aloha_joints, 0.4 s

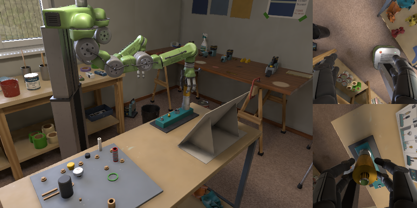R joints -20 50 33 22 132 132 -138, 650 8 194, 0 0 -100, 33 -94 0, 45, tips 19 -30 147, 18 31 147, -18 31 147, -18 -31 147. L joints 38 -42 96 63 105 165 157, 345 402 167, 0 0 -100, 0 -100 0, 126, tips 18 74 147, 18 -74 147, -18 -74 147, -18 74 147. Torso joints 734. Base. Camera 377 -1351 751, 5 90 -44, 100 -4 2
[0.659, -0.726, 1.683, 1.108, 1.829, 2.880, 2.740, 1.00, 0.018, 0.074, 0.147, 0.018, -0.074, 0.147, -0.018, -0.074, 0.147, -0.018, 0.074, 0.147, -0.346, 0.866, 0.579, 0.378, 2.295, 2.305, -2.411, 0.36, 0.019, -0.030, 0.147, 0.018, 0.031, 0.147, -0.018, 0.031, 0.147, -0.018, -0.031, 0.147, 0.734, 0.000, 0.000, 0.000]

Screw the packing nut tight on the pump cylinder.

[0.659, -0.726, 1.683, 1.107, 1.829, 2.880, 2.741, 1.00, 0.018, 0.074, 0.147, 0.018, -0.074, 0.147, -0.018, -0.074, 0.147, -0.018, 0.074, 0.147, -0.348, 0.853, 0.591, 0.386, 2.292, 2.305, -2.412, 0.27, 0.019, -0.022, 0.147, 0.018, 0.024, 0.147, -0.018, 0.024, 0.147, -0.018, -0.023, 0.147, 0.734, 0.000, 0.000, 0.000]
